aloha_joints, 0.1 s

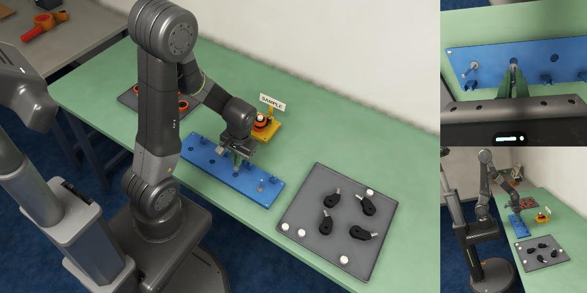R joints 7 22 121 0 37 -6, 342 -102 95, 0 0 -100, 2 100 0, 7. Torso joints 498. Base. Camera -233 -420 982, 52 35 -78, 57 -82 1
[0.128, 0.385, 2.108, 0.004, 0.648, -0.113, 0.06, 0.498, 0.000, 0.000, 0.000]

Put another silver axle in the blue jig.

[0.131, 0.392, 2.111, 0.000, 0.638, -0.113, 0.00, 0.498, 0.000, 0.000, 0.000]
